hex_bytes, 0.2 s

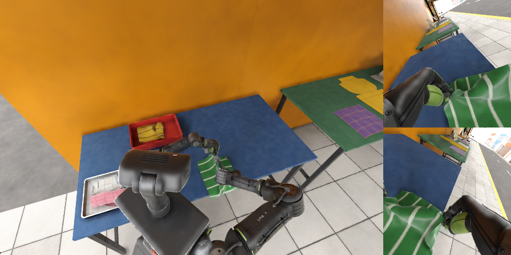R 209 992 488, -9 98 20, 95 2 32, 0, tips 15 42 124, 23 51 126, 5 47 125, -13 47 122, -27 49 110. L 137 1001 662, 19 97 -14, -86 10 -50, 0, tips 13 -41 124, 21 -48 125, 4 -50 127, -13 -47 122, -27 -49 109. Base. Camera 1909, -1 74 67, 100 2 0

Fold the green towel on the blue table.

7BB9148F6867805813FF880080080080080080080080080080080080080080080080E7218FB7BD7FF7F7FFF800800800800800800800800800800800800800800800800800800
